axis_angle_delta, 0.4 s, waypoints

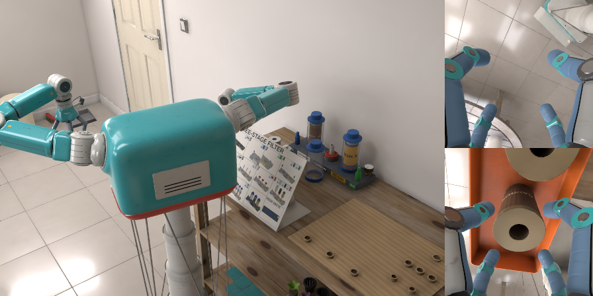R 406 -382 123, 0 0 -100, -94 34 0, 70, tips 0 -41 123, 41 0 123, 0 42 123, -42 0 123. L 355 294 346, 0 0 -100, -9 -100 0, 80, tips 0 46 123, 47 0 123, 0 -47 123, -46 0 123. Base. Camera -1408 338 1259, 80 -30 -52, -38 -92 -5

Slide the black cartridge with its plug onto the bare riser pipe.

right position: 1.1 -5.0 3.9; rotation: 0.08 0.97 -0.21 0.1; gripper: 7.0; thumb: 0.0 0.0 0.0; index: 0.0 0.0 0.0; middle: 0.0 0.0 0.0; ring: 0.0 0.0 0.0
left position: 0.0 0.0 0.0; thumb: 0.0 -0.1 0.0; index: 0.0 0.0 0.0; middle: 0.0 0.0 0.0; ring: 0.0 0.0 0.0
base: 0.0 0.0 0.0
